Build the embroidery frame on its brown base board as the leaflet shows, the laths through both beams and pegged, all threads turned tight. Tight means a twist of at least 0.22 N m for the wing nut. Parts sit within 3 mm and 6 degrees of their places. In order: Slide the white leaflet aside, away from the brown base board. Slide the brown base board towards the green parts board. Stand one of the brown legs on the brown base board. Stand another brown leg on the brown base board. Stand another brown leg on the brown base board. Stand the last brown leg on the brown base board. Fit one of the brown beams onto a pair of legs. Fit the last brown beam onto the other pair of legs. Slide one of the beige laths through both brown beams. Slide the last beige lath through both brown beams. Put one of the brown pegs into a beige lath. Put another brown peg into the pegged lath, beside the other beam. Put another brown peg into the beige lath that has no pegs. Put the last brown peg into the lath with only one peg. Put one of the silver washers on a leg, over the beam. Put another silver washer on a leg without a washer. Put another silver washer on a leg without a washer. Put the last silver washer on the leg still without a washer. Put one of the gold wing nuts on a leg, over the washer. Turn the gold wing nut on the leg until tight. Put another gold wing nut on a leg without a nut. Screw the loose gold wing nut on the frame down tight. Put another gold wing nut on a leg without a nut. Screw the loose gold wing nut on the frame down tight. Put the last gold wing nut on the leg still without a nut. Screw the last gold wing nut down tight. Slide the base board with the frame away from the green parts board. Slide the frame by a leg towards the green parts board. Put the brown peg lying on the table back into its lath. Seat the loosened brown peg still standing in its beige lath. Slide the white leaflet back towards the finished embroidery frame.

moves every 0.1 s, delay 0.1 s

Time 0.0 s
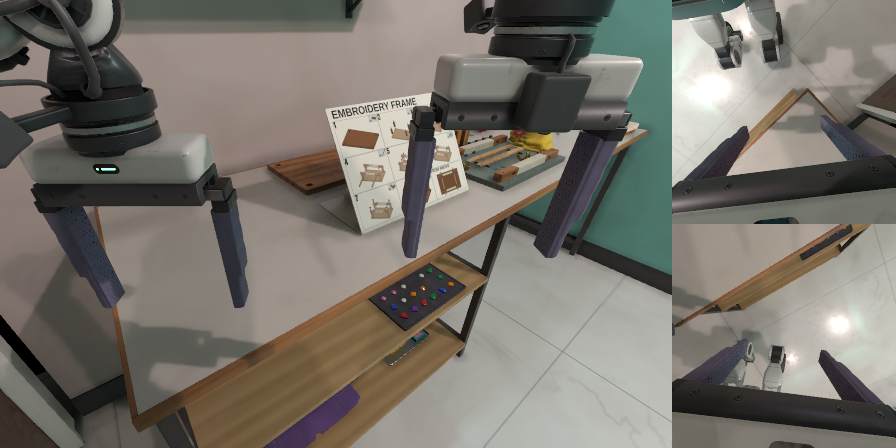C532 R537548316500600500600500500128e598494274 L458563313500600500400500499128e394507275 E500532

hold
R500498500 L500498500
R500494500e500494500 L500494500e500494500
R500488500e500487500 L500488500e500487500
R500483500e500482500 L500483500e500482500
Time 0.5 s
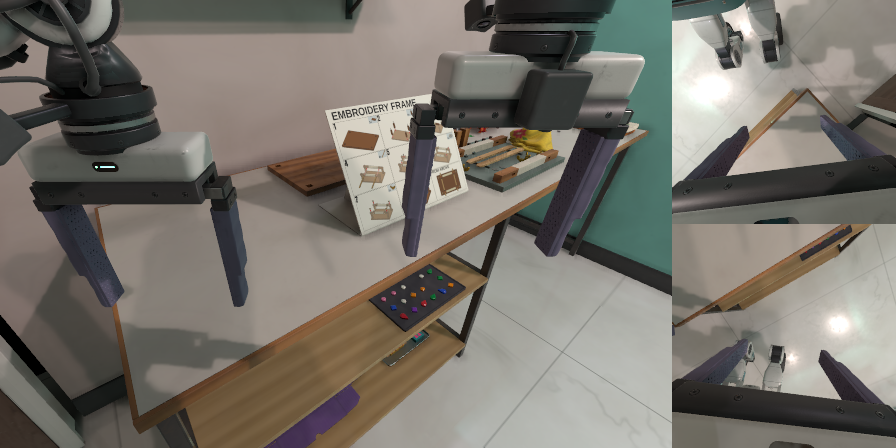C532 R537548316500600500600500500128e598495274 L458563313500600500400500499128e394508275 E500532

R500479500e500480500 L500479500e500480500
R500474500e499478500 L500474500e501478500
R500475500e499478500 L500474500e501478500
R500478500e500479500 L500478500e500479500
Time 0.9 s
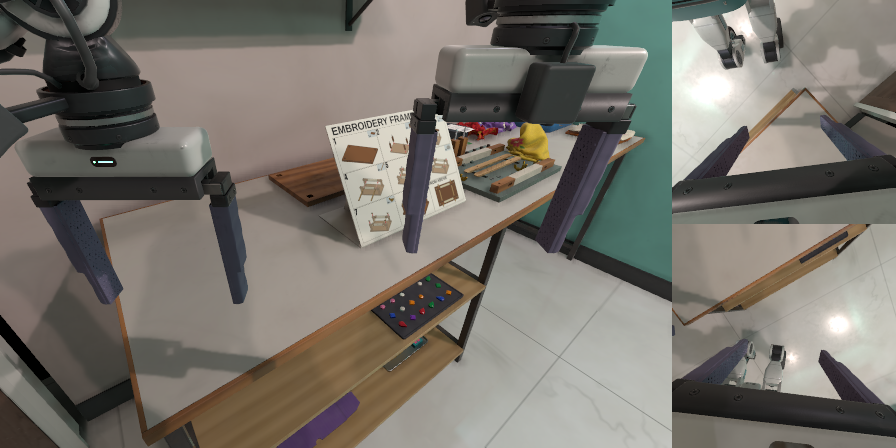C532 R537547316500600500600500500128e598494274 L458561313500600500400500499128e394506275 E500532

R500480500e500480500 L500481500e500479500
R500480500e500480500 L500481500e500480500
R500480500e500480500 L500479500e500480500
R500481500e500480500 L500481500e500480500
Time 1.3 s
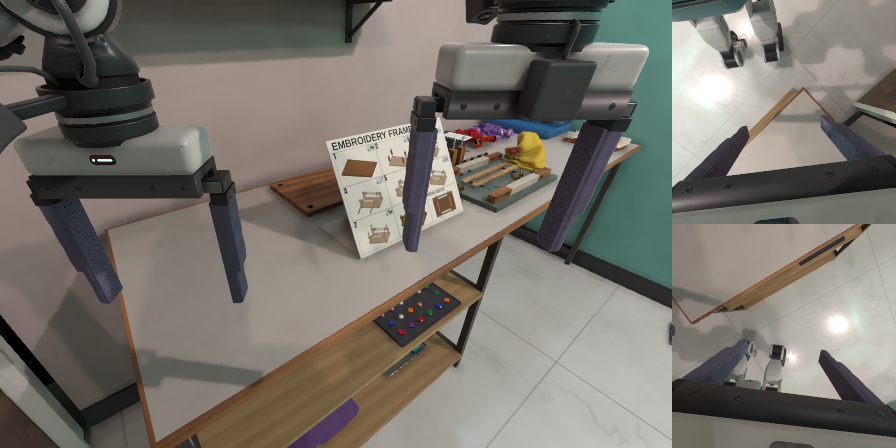C532 R537546316500600500600500500128e598495274 L458561313500600500400500499128e394507275 E500532

R500481500e500480500 L500481500e500480500
R500481500e500480500 L500480500e500480500
R500480500e500480500 L500480500e500480500
R500480500e500480500 L500480500e500480500
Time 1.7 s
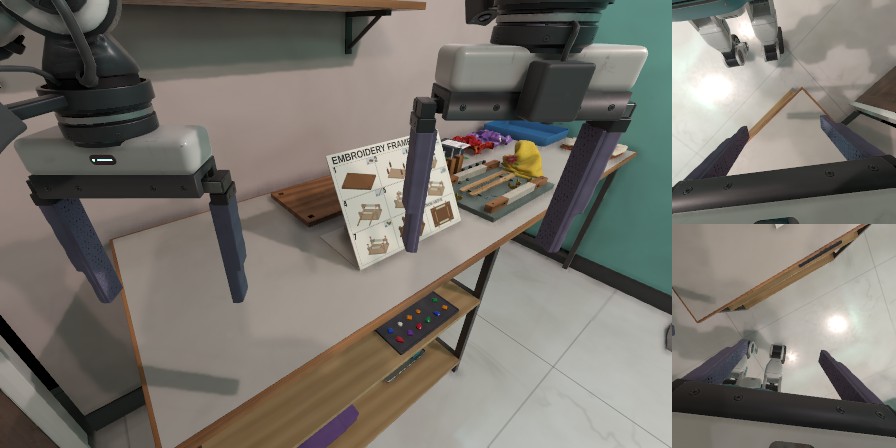C532 R537547316500600500600500500128e598495274 L458561313500600500400500499128e394507275 E500532

R500480500e500480500 L500480500e500480500
R500481500e500480500 L500481500e500481500
R500481500e500481500 L500481500e500481500
R500482500e501481500 L500482500e500481500
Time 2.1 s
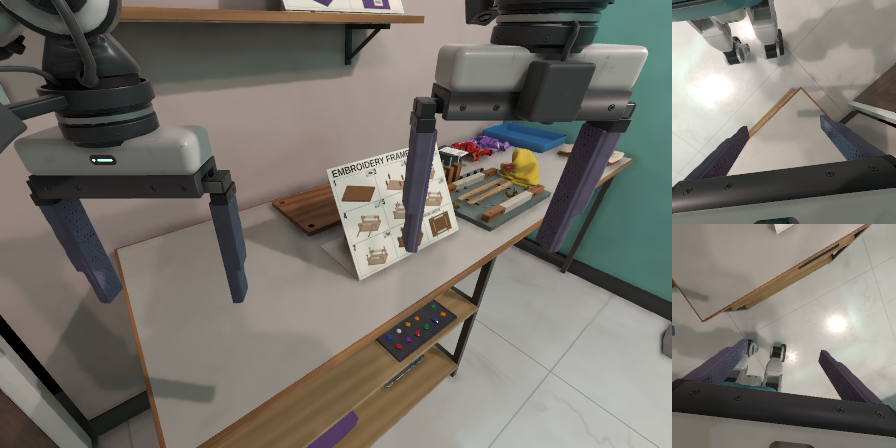C532 R537547316500600500600500500128e598494274 L458561313500600500400500499128e394506275 E500532

R500485500e502482501 L500485500e499482500
R500491500e502487501 L500491500e499487500
hold
hold
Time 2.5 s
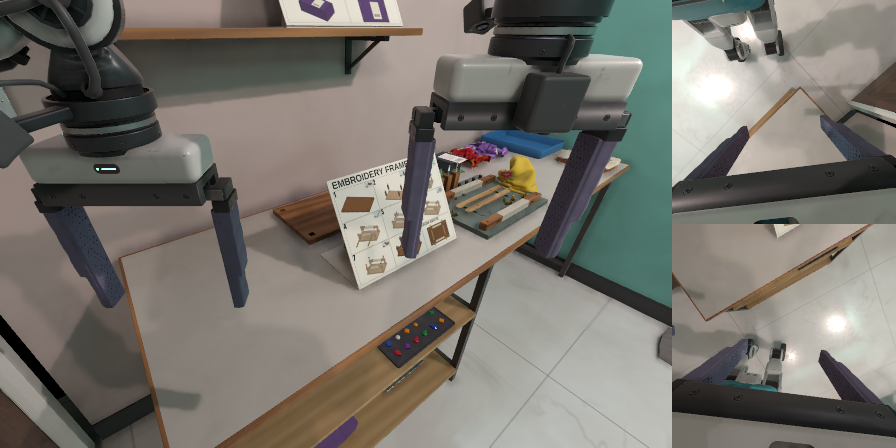C532 R537549316500600500600500501128e598495275 L458563313500600500400500499128e394507275 E500532

hold
hold
hold
B501500499
B508500494
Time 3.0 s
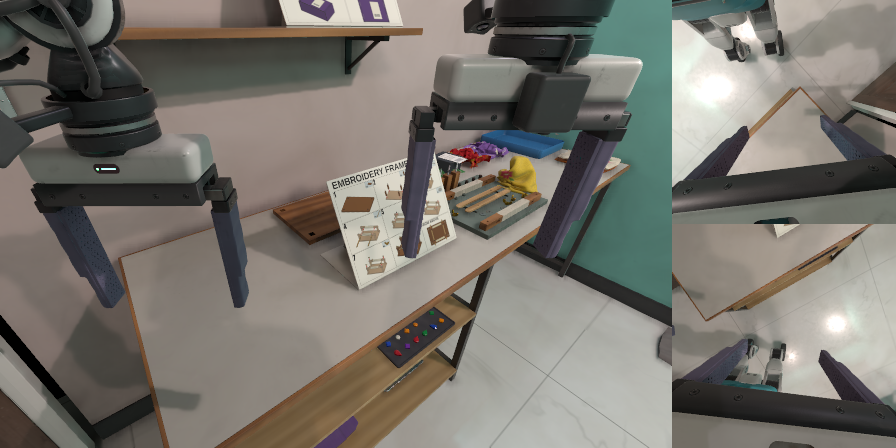C532 R537548316500600500600500500128e598494275 L458563313500600500400500499128e394507275 E500532

B520500485
B533499475
R501502503 B545499466
R502501502 L501501502 B554498460
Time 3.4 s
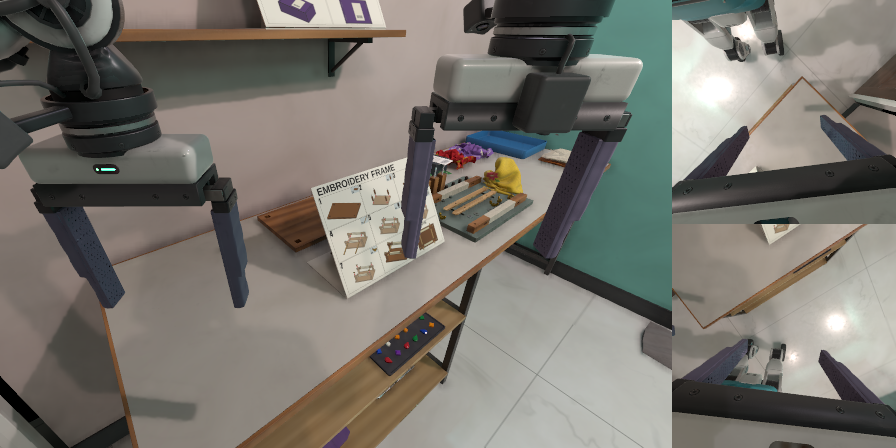C531 R537548316500600501600500500128e598494274 L458563313500600500400500499128e393507271 E500532

R501500501 B559498455
L501500501 B561497453
B560497454
B556498458
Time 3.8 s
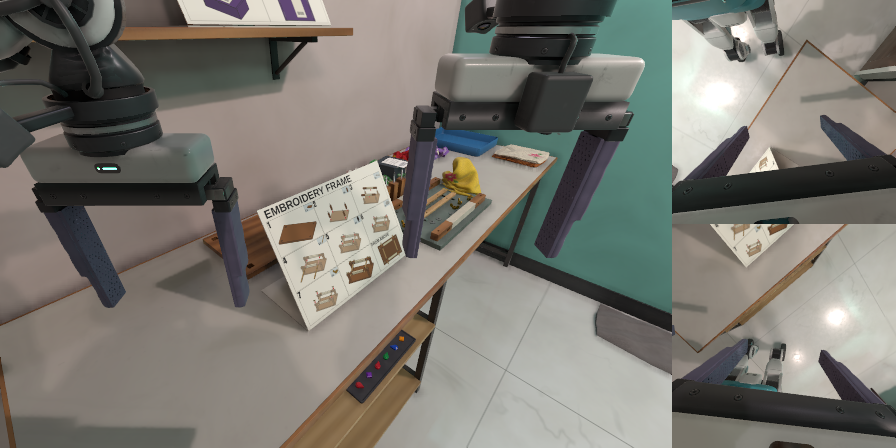C532 R537548316500600500600500500128e599494274 L458563313500600500400500499128e394507275 E500532

B549498462
B539498469
B528499478
B516500488
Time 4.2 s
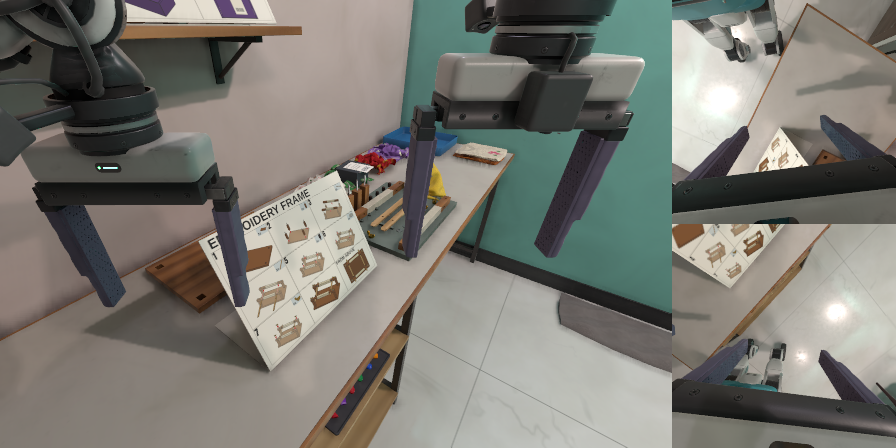C532 R537549316500600500600500500128e598494274 L458563313500600500400500499128e394507275 E500532

L498499498 B505500494
B499500489
L500499498 B498500477
L502500500 B499500463
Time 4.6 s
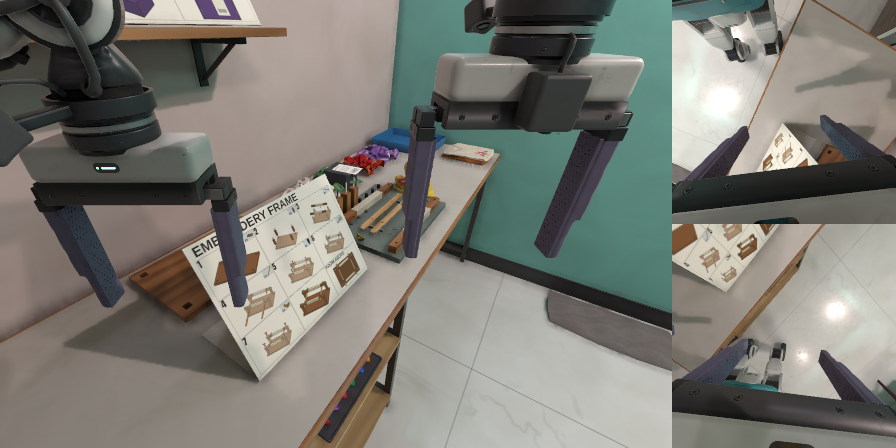C532 R537548316500600500600500500128e599494275 L458563313500600500400500499128e394507275 E500532

B500500451
B500500442
R501500499 B500500435
L501499500 B500501429
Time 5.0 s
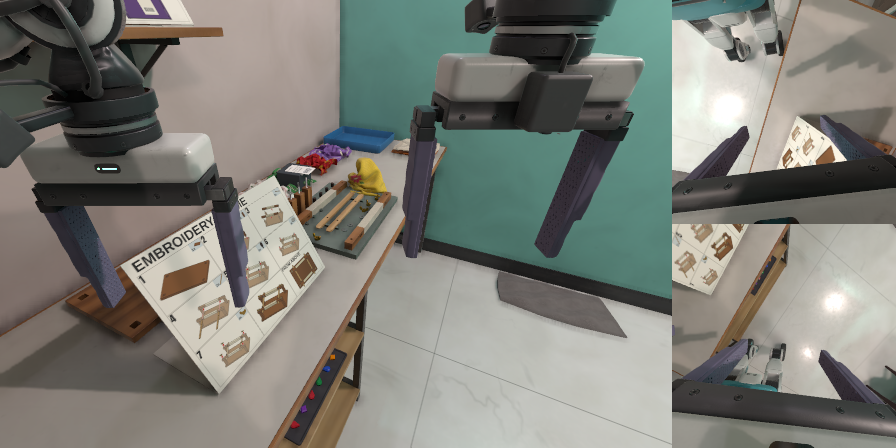C532 R538548316500600500600500500128e599494274 L458563313500600500400500499128e394507275 E500532

B500501427
B499500428
B499500430
B499500435
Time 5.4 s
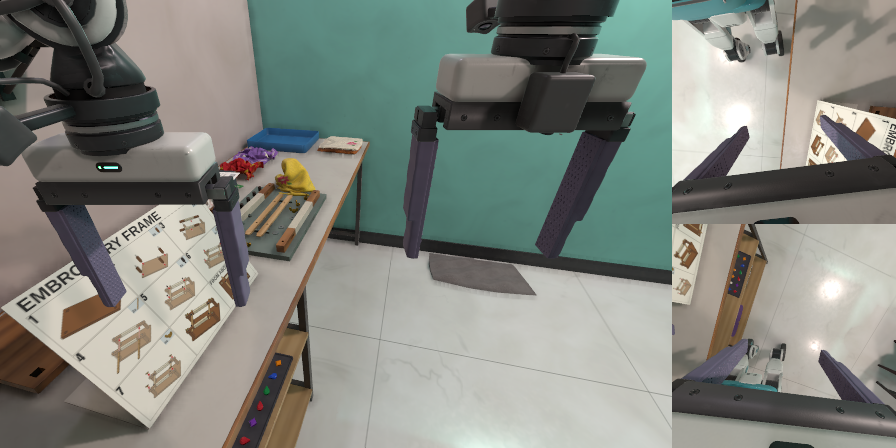C532 R538548316500600500600500500128e599494274 L458563313500600500400500499128e394507275 E500532

B500500443
B500500453
L499501500 B500500463
R499500500 B500500476
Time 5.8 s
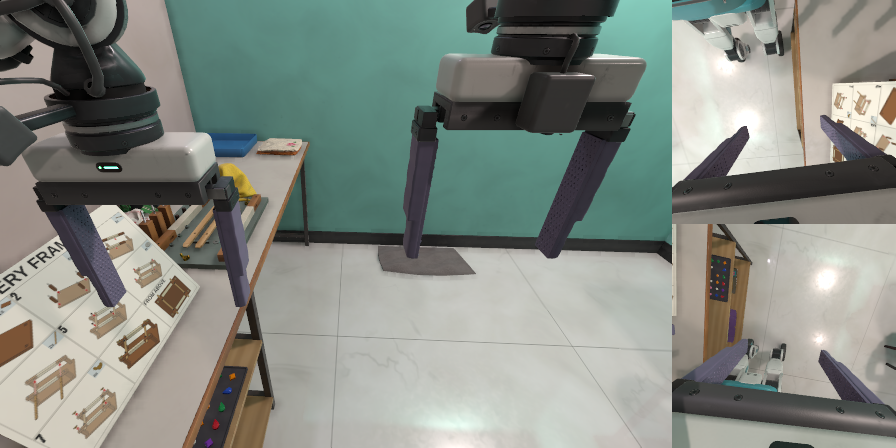C532 R538548316500600500600500500128e598494276 L458563313500600500400500499128e393507274 E500532

L499500499 B500500489
R498500501
hold
hold
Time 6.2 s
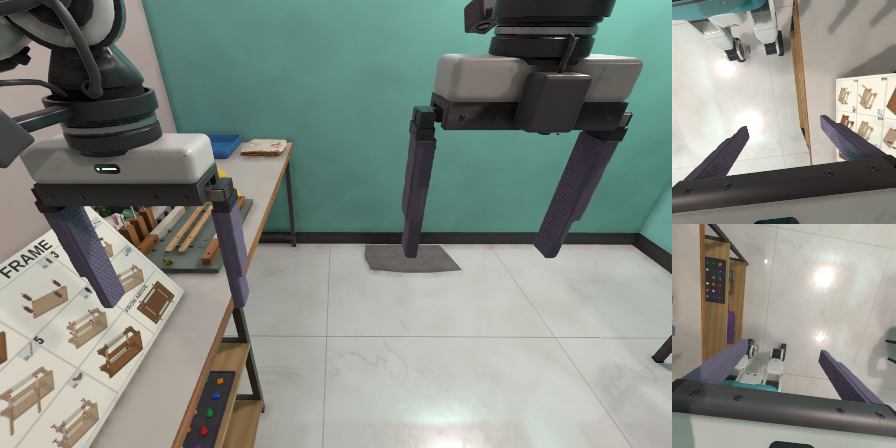C532 R537548316500600500600500500128e598494274 L458563313500600500400500499128e394507275 E500532

L500500500
hold
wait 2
E513498
E540493
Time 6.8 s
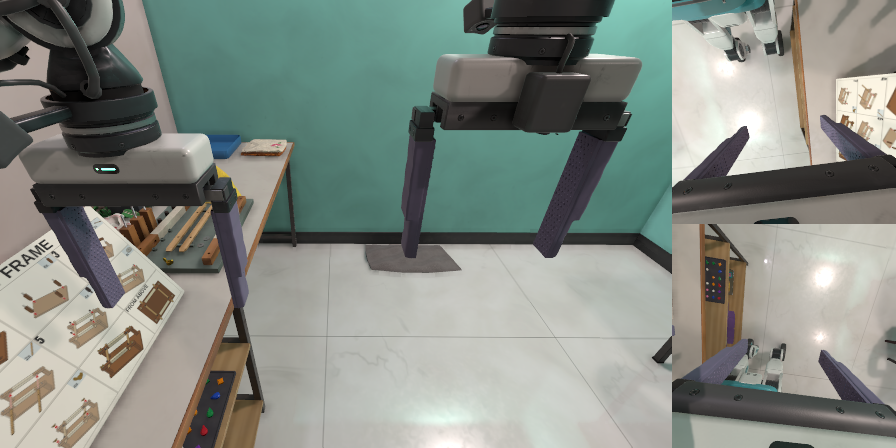C532 R537548316500600500600500500128e598494275 L458563313500600500400500499128e394507275 E500532

E574488
E604483
E622480
E626479
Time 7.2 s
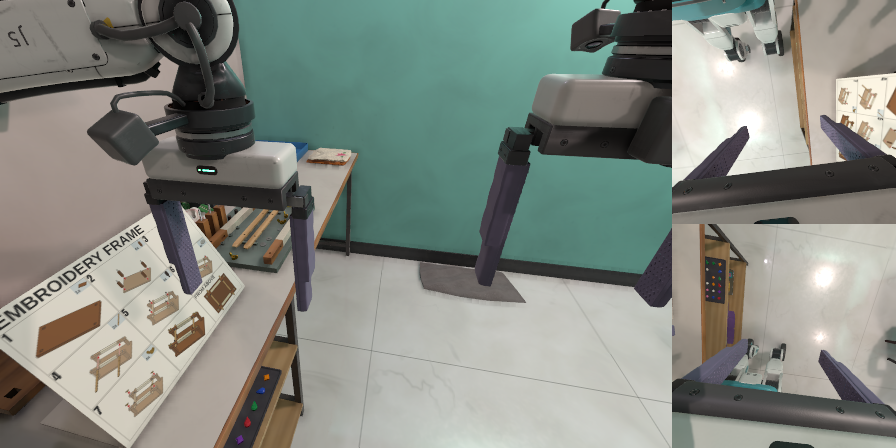C529 R564550300500600500595500468128e608496240 L487564322500600500405500532128e415508307 E519529

E613481
E586486
E551492
hold
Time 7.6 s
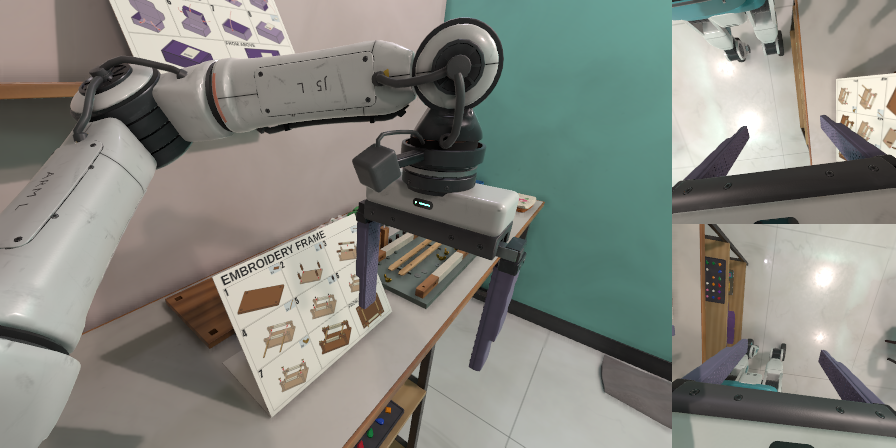C524 R589551263500600500570500428128e601497191 L531566318500600500430500571128e459510338 E546525

hold
hold
hold
hold
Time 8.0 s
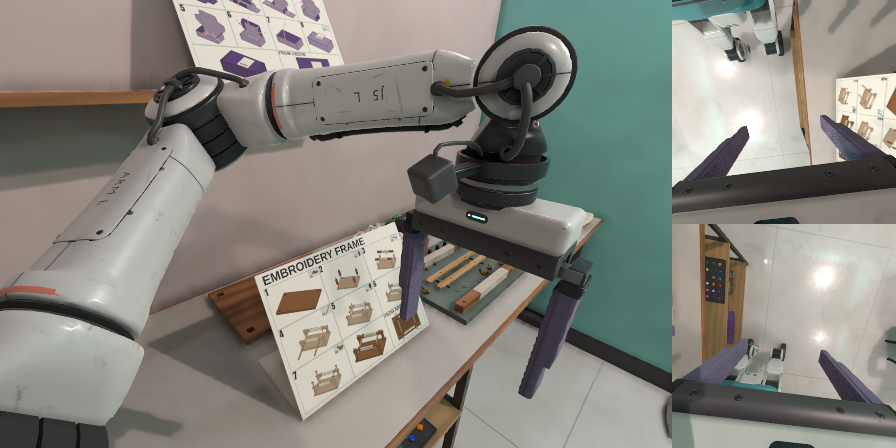C524 R590551259500600500566500425128e599497186 L536566317500600500434500575128e465510340 E549524

hold
L495501504500495499460
L488502509500488497460
L478503516500479495460
L470503522499471493500
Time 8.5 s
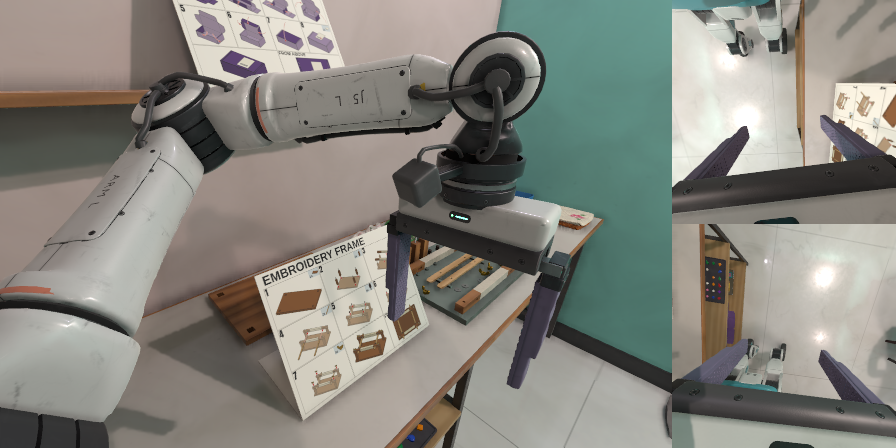C524 R590551259500600500566500425128e599497186 L532567319503600500425502566127e461511341 E549524

L464504525497466492460
L462505527496463492460e441524497
L462505527495463492462
L462504527494463492500
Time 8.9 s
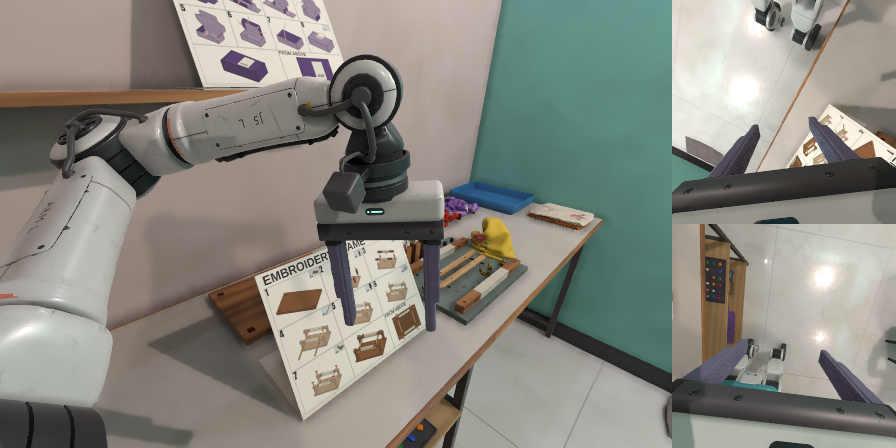C524 R590551259500600500566500425128e599497185 L514569332518598501402518510074e430523340 E549524

L462505527493464492500
L462505528492464491500
L462504528491464491500
L462504527489465492500
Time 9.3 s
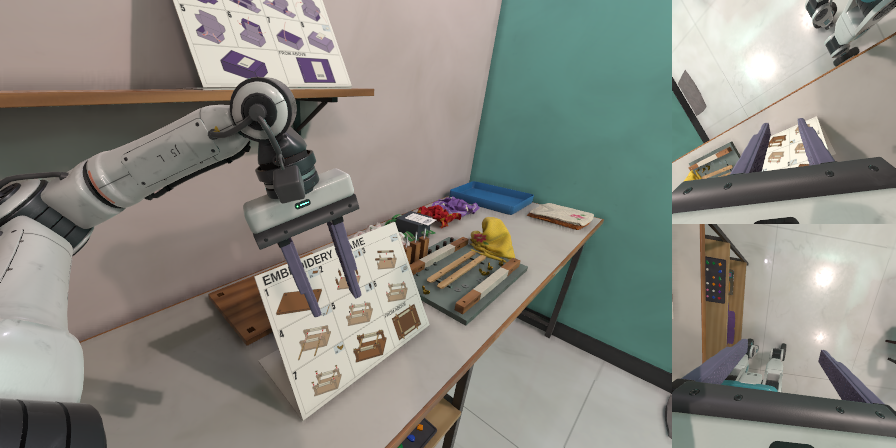C524 R590551259500600500566500425128e599497185 L497571344531595502416529454050e410541332 E549524

L462505527488465492500
L462505528487465491500e480534477
L462504528486466491500
L462504527485467491500
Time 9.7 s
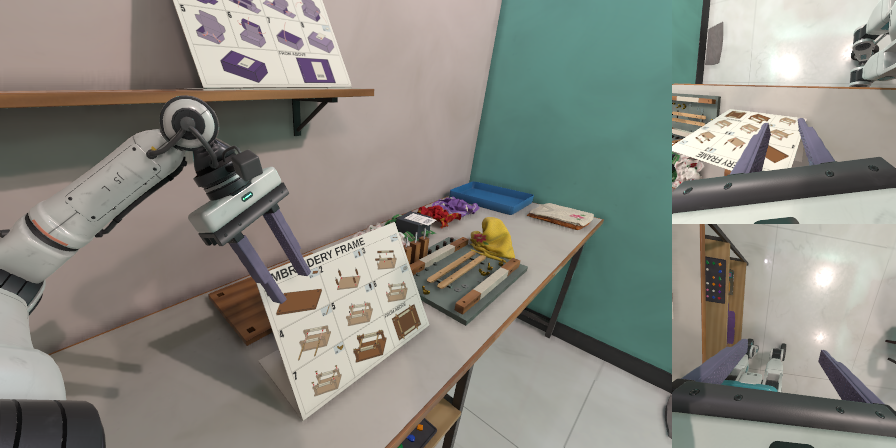C524 R590551259500600500566500425128e599497185 L480573357544590503457524413050e400557321 E549524

L464505528483467491500
L467505530482468491500
L474504534482468491500
L482503537481469491500
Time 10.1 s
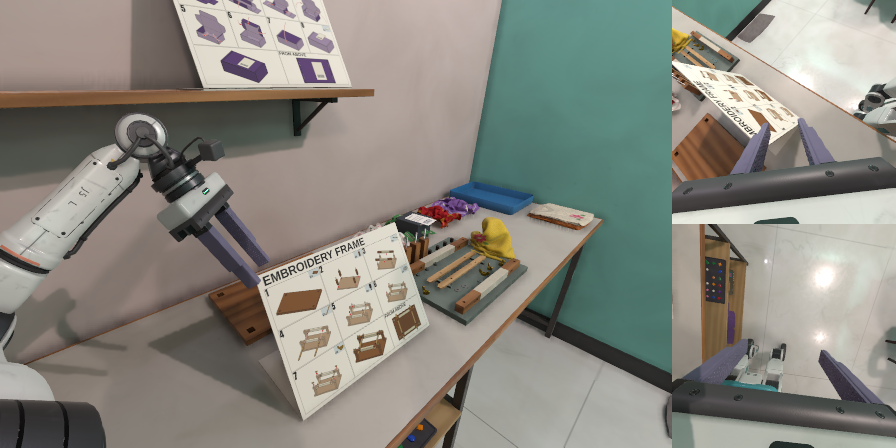C524 R590551259500600500566500425128e599497185 L465575370555583503507500400050e396562315 E549524

L496503544480470491500
L512503549480471491500
L530503550483477492500
L544502549487483494500
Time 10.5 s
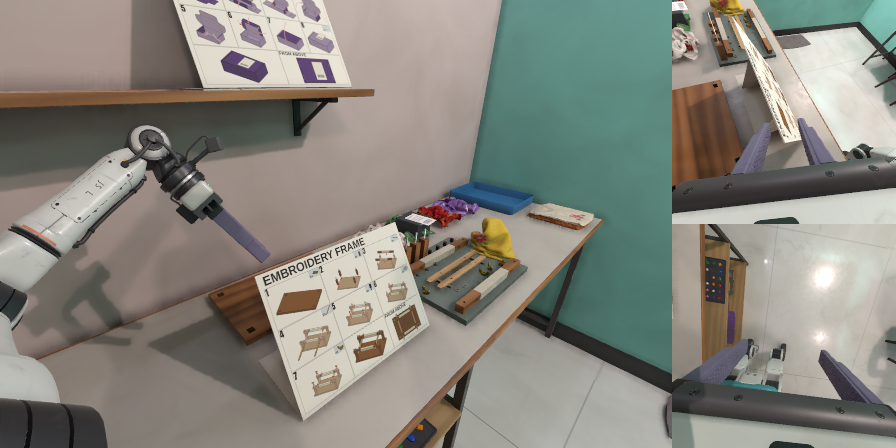C524 R590551259500600500566500425128e599497185 L469576390565576504543467416050e401553323 E549524

L552501546490487496500
L553501542492489497500
L546503535494491497500
L536506526496493497500
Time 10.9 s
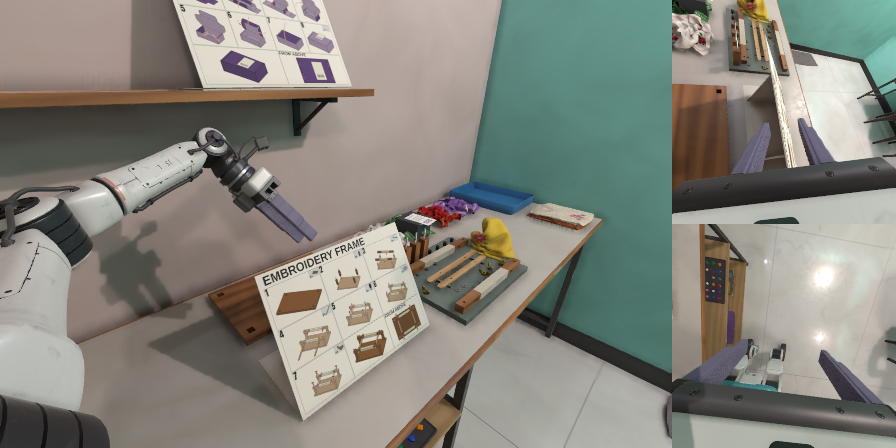C524 R590551259500600500566500425128e599497185 L488577407568573504554453430050e413541334 E549524

L521511515
L509513506
L504508502501500500500
hold
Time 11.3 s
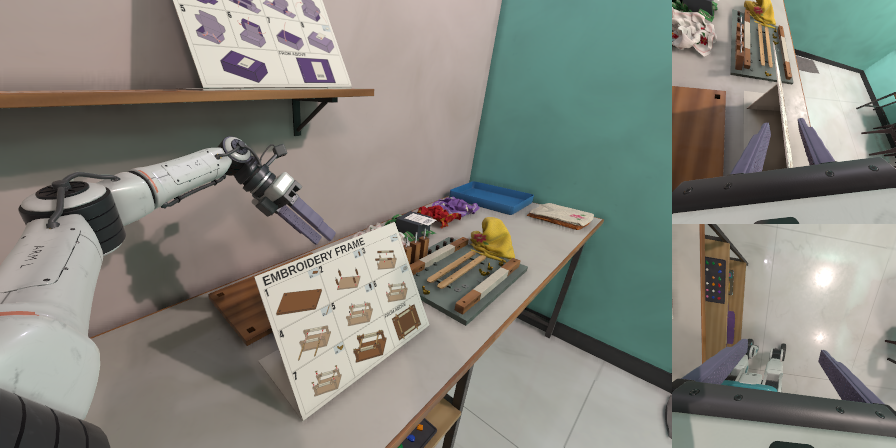C524 R590551259500600500566500425128e599497185 L495582413569572505556450434050e422538339 E549524

hold
hold
L504505500
L509509501
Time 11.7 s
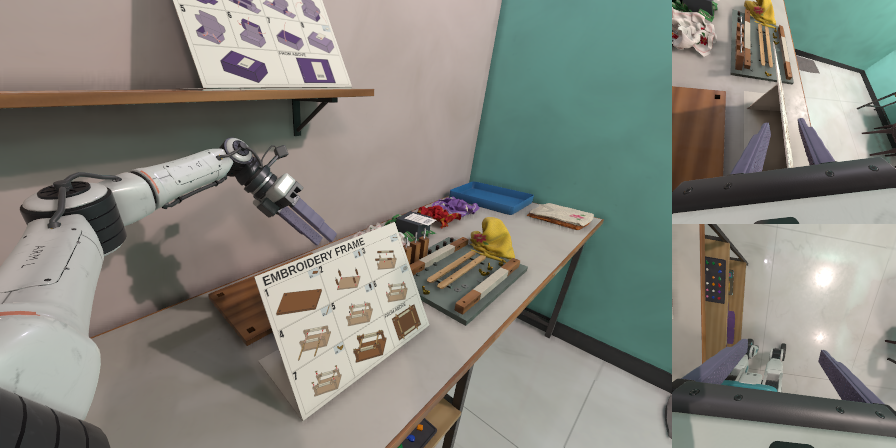C524 R590551259500600500566500425128e599497186 L496582413569572505556451434050e422538339 E549524

L512512502
L512513502e507496502
L512513502e507497502
L512511502
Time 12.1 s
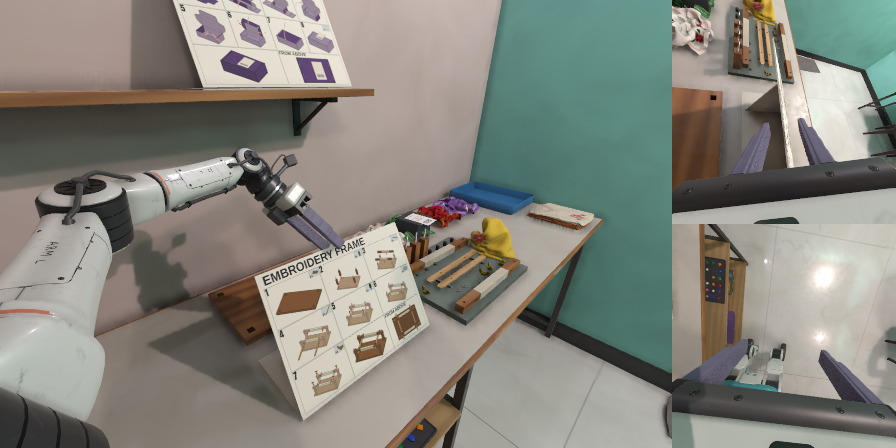C524 R590551259500600500566500425128e599497185 L501587413569572505556451434050e425538340 E549524

L511512501
L509509501
L504505501
hold
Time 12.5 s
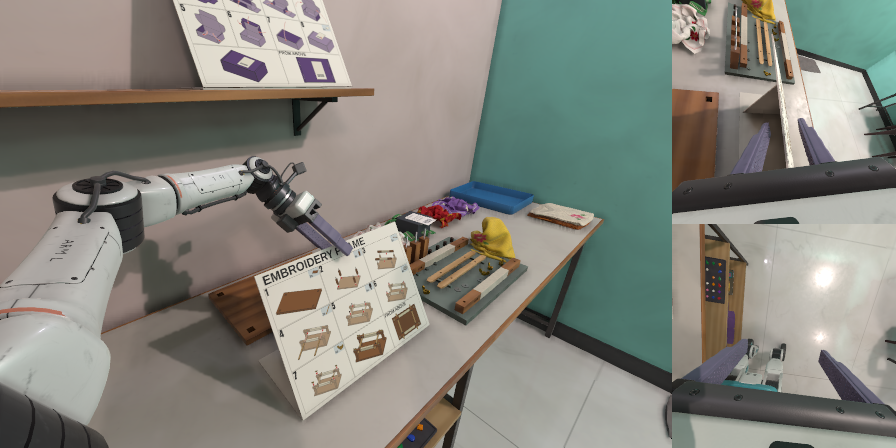C524 R590551259500600500566500425128e599497185 L505592414569572505556451433050e428538342 E549524

hold
L500500500500500500460
L500500500500500500460
L500500500500500500460
hold
L500500500500500500460
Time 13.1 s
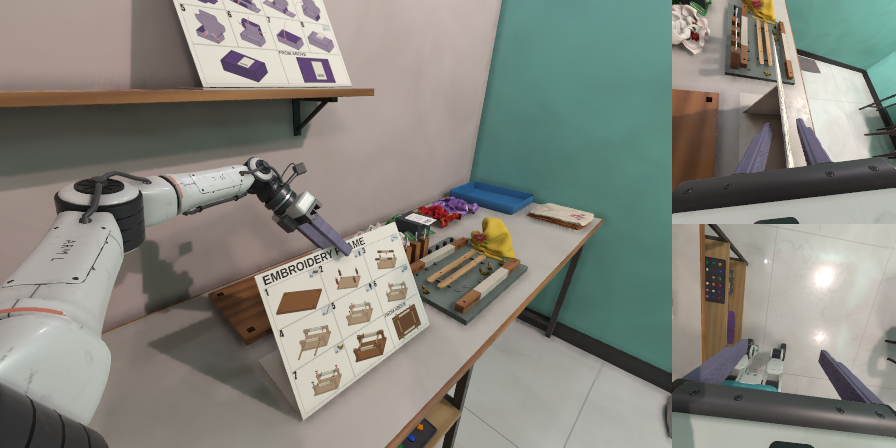C524 R590551259500600500566500425128e599497186 L505592414569572505556451434023e428538342 E549524

L500500500500500500477
hold
hold
L500501500
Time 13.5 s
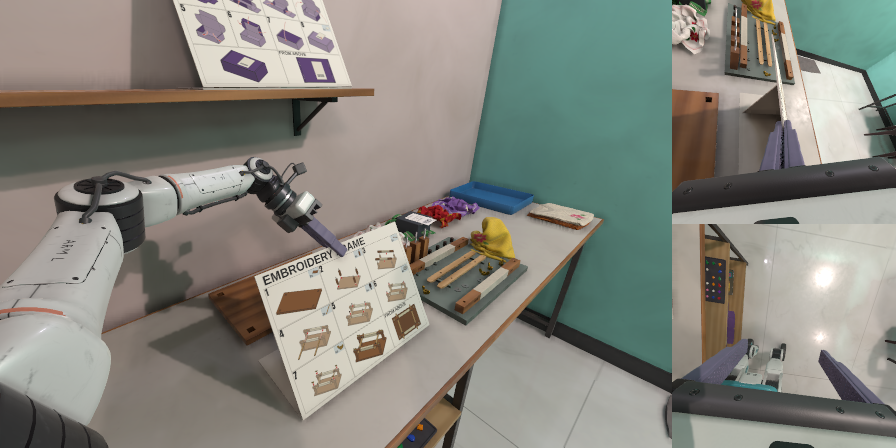C524 R590551259500600500566500425128e599497186 L505592414570572505556450433003e428538342 E549524

hold
hold
L500496499
L497492498
L489491491
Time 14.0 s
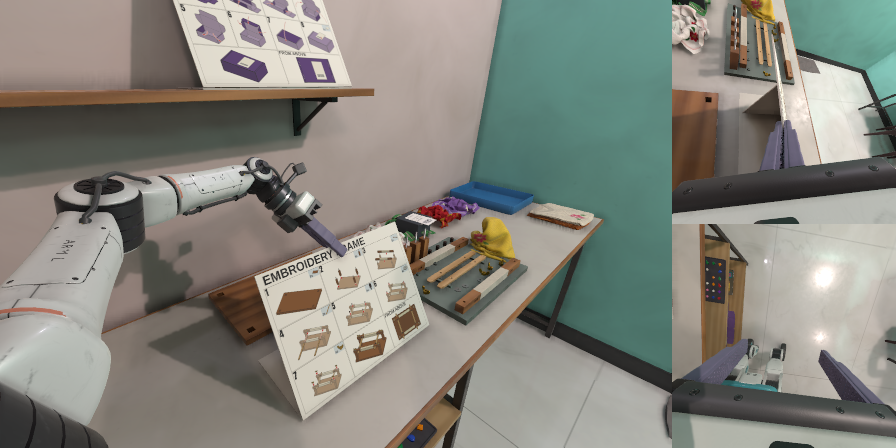C524 R590551259500600500566500425128e599497185 L505591414569572505556451433003e427538342 E549524

L481493483
L473495476
L468497472
L467499470
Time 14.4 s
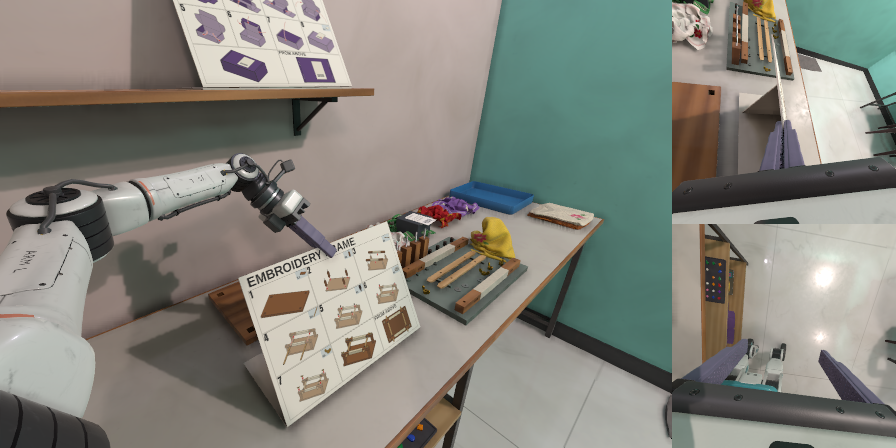C524 R590551259500600500566500425128e599497185 L497589407568573506557452433003e416541336 E549524

L467499470
L467499470
L466499470e475525470
L466499470
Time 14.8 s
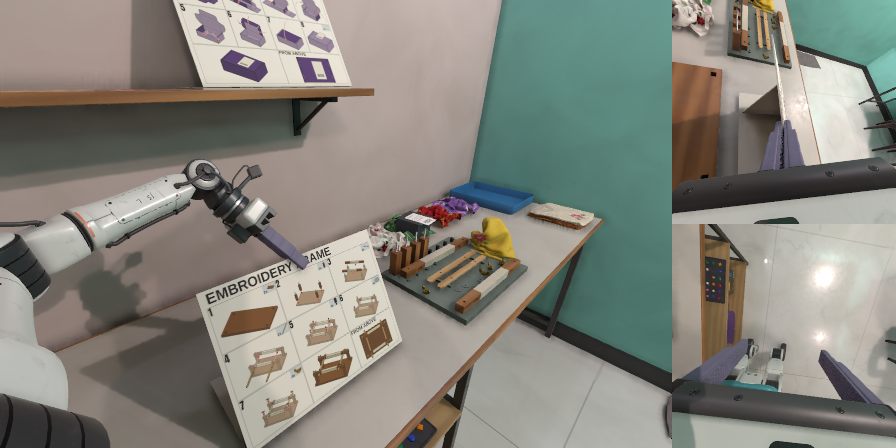C524 R590551259500600500566500425128e599497185 L482589394569572506557452433003e402550324 E549524

L467499470
L467500469
L467499470e486518470
L466499470e488518469
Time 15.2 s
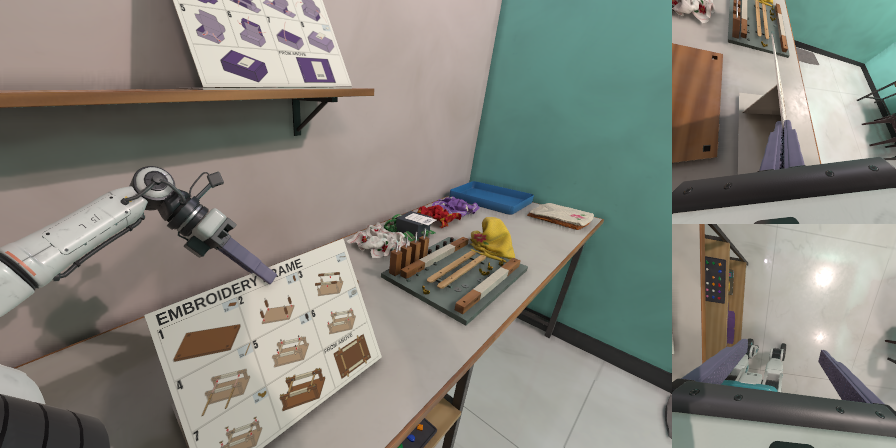C524 R590551259500600500566500425128e599497185 L467589381569572506557452433003e393560310 E549524

L466499470e489515468
L466499470e490512467
L467499470e492510469
L467499470e494509470
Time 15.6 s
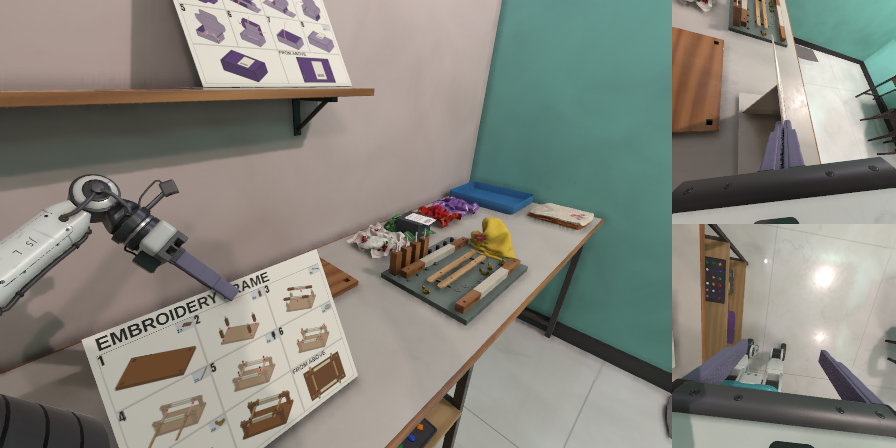C524 R590551259500600500566500425128e599497185 L452589368569572506557452433003e388567296 E549524

L467499470
L466499471
L468500472e493494468
L476501478e494492474
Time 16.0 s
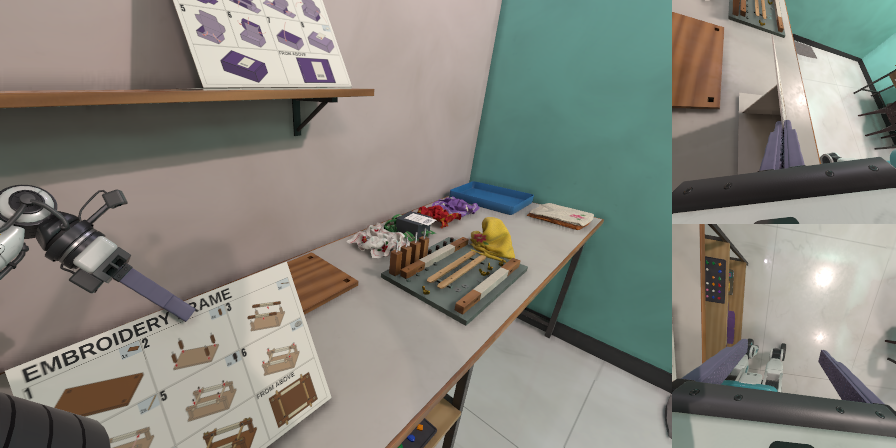C524 R590551259500600500566500425128e599497185 L437589355569572506557451433003e385570282 E549524

L484503485
L492505493
L497507498500500499540
L500505500500500499540
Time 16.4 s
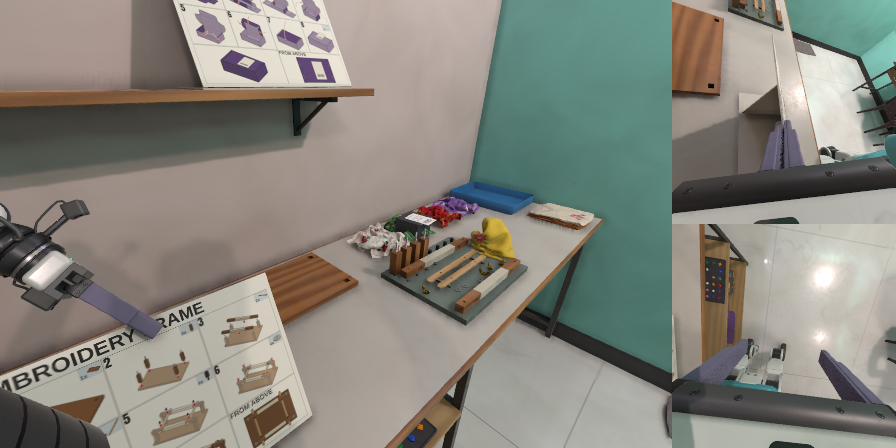C524 R590551259500600500566500425128e599497185 L429591348569572506556451433003e384569273 E549524

L500503500499500500540
L500501500500500500533
L500500500
hold
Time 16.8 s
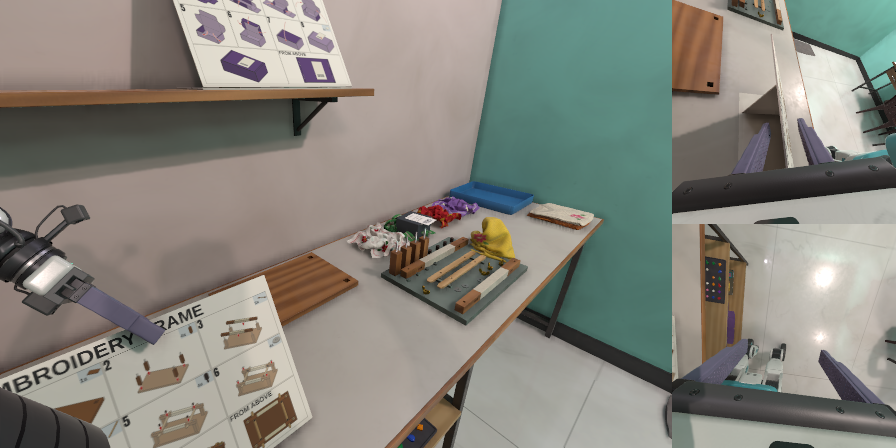C524 R590551259500600500566500425128e599497185 L429592348570572505556451433050e384569273 E549524

hold
hold
L494494500
L488488499
L485484498e496486500
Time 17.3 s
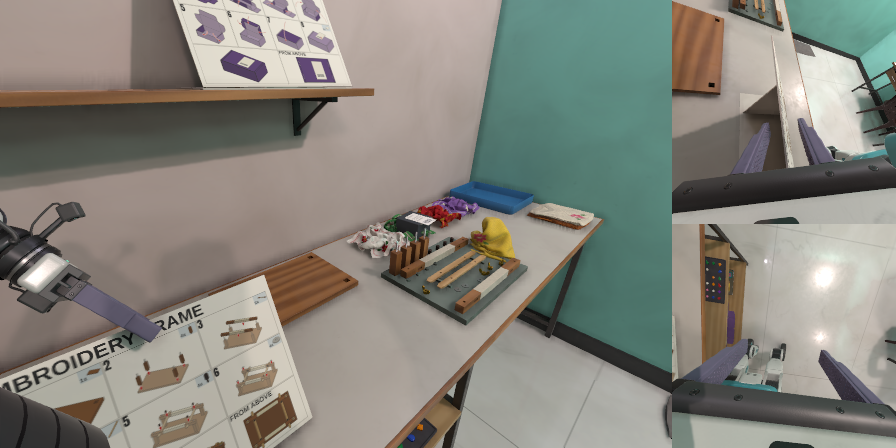C524 R590551259500600500566500425128e599497185 L427590348570572506556451433050e384568273 E549524

L483482499e494478499
L485484499
L489488499
L494494500
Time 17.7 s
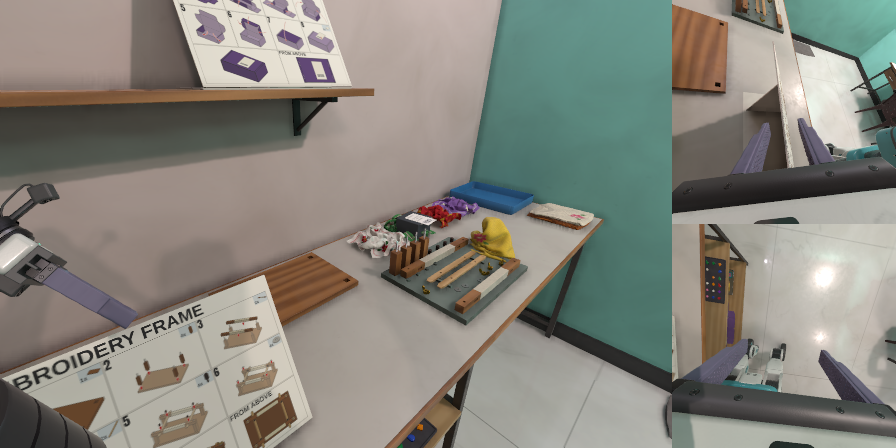C524 R590551259500600500566500425128e599497186 L421583347570572505556451433050e382561273 E549524

hold
L500500500
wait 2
B504500500
B512500500
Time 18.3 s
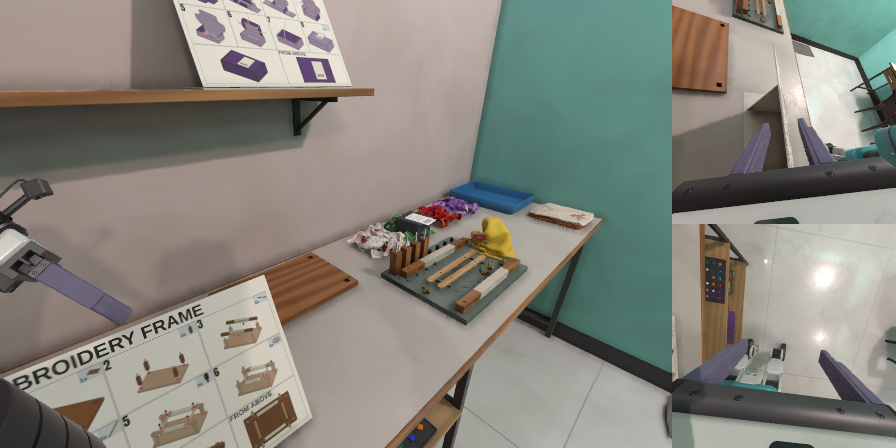C524 R590551259500600500566500425128e599497185 L420582347570572506556451433050e382560274 E549524

B521500500
B530500499
B538500499
B544500499
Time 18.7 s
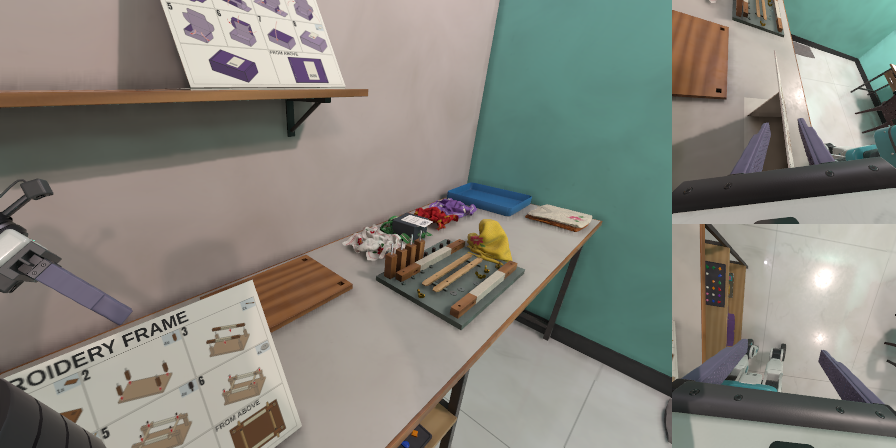C524 R590551259500600500566500425128e601497187 L420582347570572506556451433050e384560276 E549524

B550500499
B556500498
B561500498
B564500498
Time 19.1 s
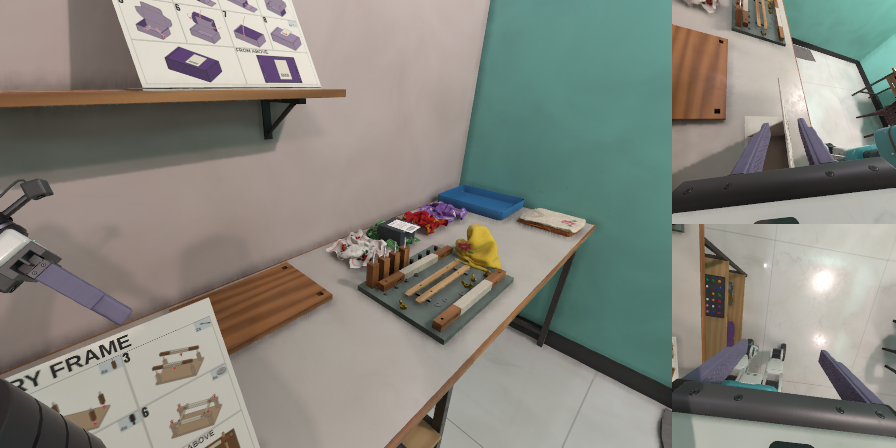C524 R590551259500600500566500425128e602497188 L420582347570572506556451433050e385560276 E549524

B566500498
B568500498
B569500499
B568500499
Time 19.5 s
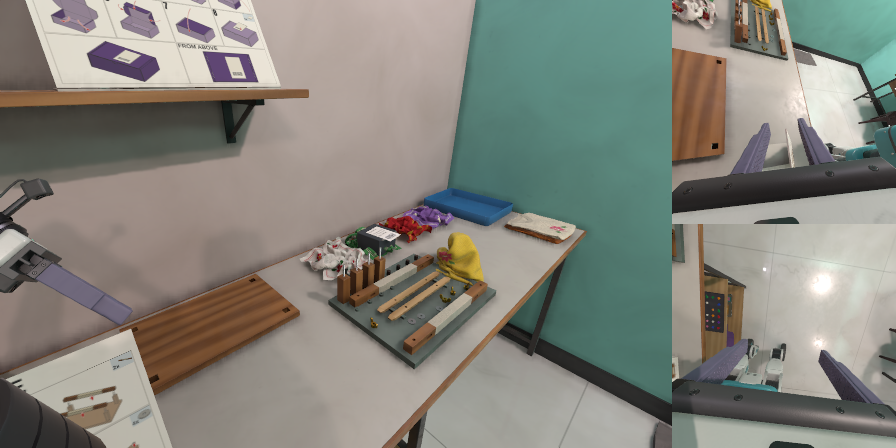C524 R590551259500600500566500425128e599497186 L420582347570572506556451433050e382560274 E549524

B566500498
B563499498
B559499498
B554500499
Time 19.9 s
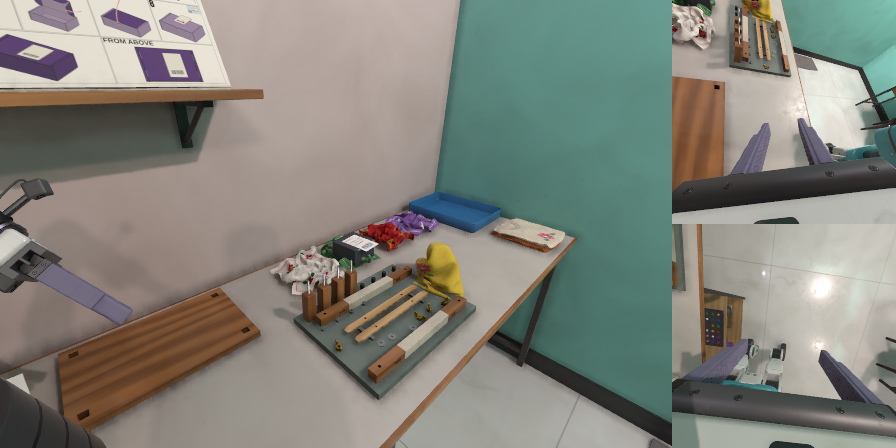C524 R590551259500600500566500425128e601497187 L420582347570572505556451433050e384560276 E549524

B548500499
B542500499
B534500499
B527500499
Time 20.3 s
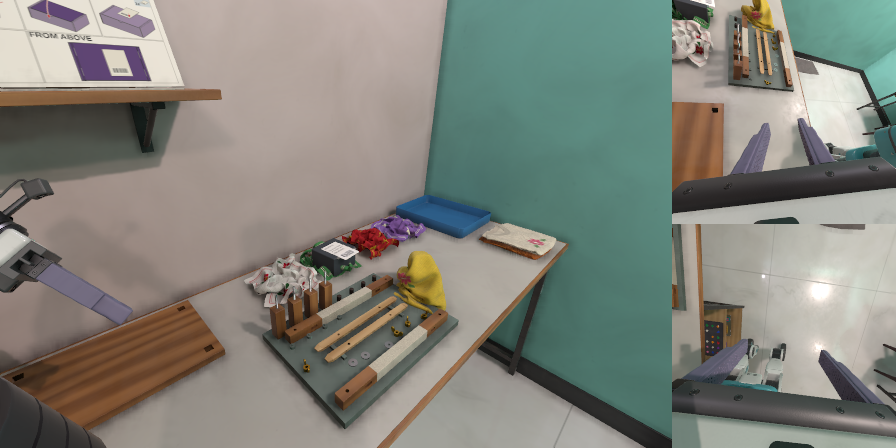C524 R590551259500600500566500425128e600497186 L420582347569572505556451433050e383560275 E549524

B519500499
B510500500
hold
hold
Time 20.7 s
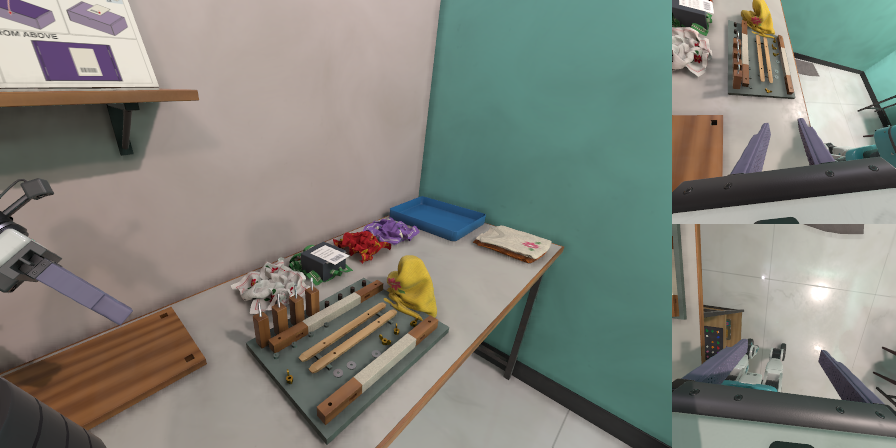C524 R590551259500600500566500425128e599497185 L420582347569572505556451433050e381560273 E549524

hold
hold
hold
hold
